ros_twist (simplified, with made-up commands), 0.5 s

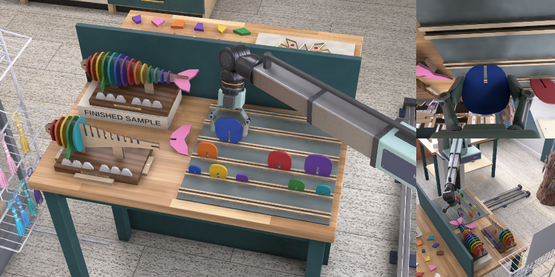R 742 -375 56, 0 38 -93, -100 0 0, 83. Base. Camera 412 955 1384, 20 -68 -70, -97 -25 -4

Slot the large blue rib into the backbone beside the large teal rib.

twist: {linear: {x: 0.138, y: 0.050, z: 0.083}, angular: {x: 0.00, y: 0.00, z: -0.59}}
gripper: {position: 0.074}
cmd_vel: {linear: {x: 0.000, y: 0.000}, angular: {z: 0.000}}
